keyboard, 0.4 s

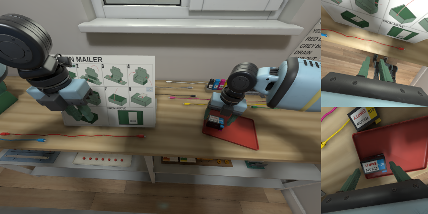R 244 401 293, 1 100 0, 94 -1 -35, 84. L -235 278 214, 1 100 1, 100 -1 0, 26. Base. Camera 454, 0 74 67, 100 0 0

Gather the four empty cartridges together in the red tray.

R> d25 r22 w63 q8
